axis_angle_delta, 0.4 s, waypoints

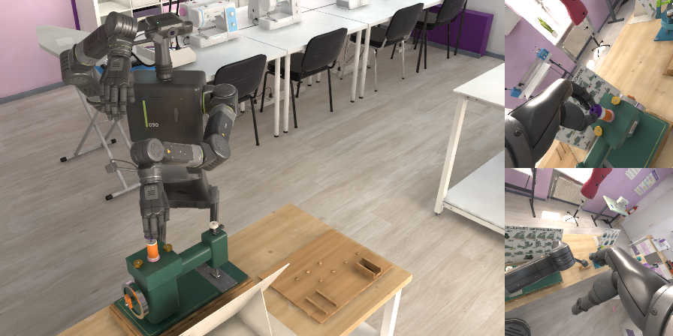R 504 8 667, 0 1 -100, 100 0 0, 96, tips 15 -12 123, 21 106 124, 4 106 125, -13 107 122, -28 104 102. L 676 84 370, 0 0 -100, -96 -27 0, 13, tips 17 -33 125, 24 -61 125, 6 -61 126, -10 -43 56, -22 -41 51. Base. Camera 1805 440 1280, -85 -5 -52, -6 100 -1

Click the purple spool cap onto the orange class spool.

right position: 0.0 0.0 0.0; rotation: -0.40 -0.91 -0.05 0.1; thumb: 0.0 0.0 0.0
left position: 0.0 0.0 -0.8; gripper: 0.0; thumb: 0.0 -1.7 -0.6; index: -0.1 0.8 -0.3; middle: 0.0 1.0 -0.5; ring: 0.0 0.1 0.0; little: 0.0 0.0 0.0
base: 0.0 0.0 0.0
